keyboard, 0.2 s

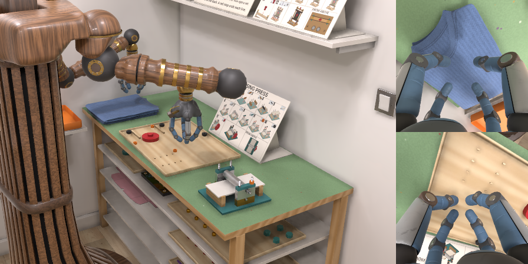R -44 921 2034, 0 100 -1, -17 1 99, 28, tips 0 -24 178, 24 0 178, 0 24 178, -24 0 179. L -340 894 2620, 0 100 0, 63 0 -78, 70, tips 0 45 179, 45 0 179, 0 -45 179, -45 0 179. Base. Camera 1030, 0 40 92, 100 -1 0

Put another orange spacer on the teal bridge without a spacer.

R> a28 f13 w40 q3 L> x1
